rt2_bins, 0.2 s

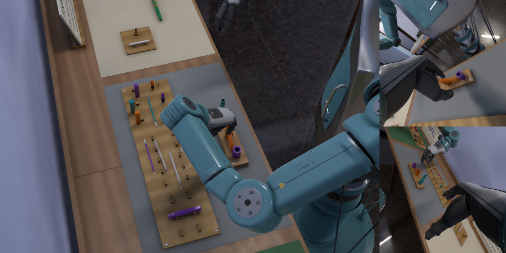R 431 -215 205, 0 0 -100, 42 91 0, 96, tips 15 -12 123, 21 106 124, 4 106 125. L 385 125 95, -3 -9 -100, 64 76 -9, 25, tips 15 -19 124, 15 -74 126, 6 -43 74. Base. Camera 285 791 1097, 15 -55 -82, -96 -27 0

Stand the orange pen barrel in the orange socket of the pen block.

0 128 128 128 128 128 128 0 128 128 128 128 128 128 128 128 128 122 102 131 126 109 92 188 128 128 128 128 128 128 128 128 128 128 128 128
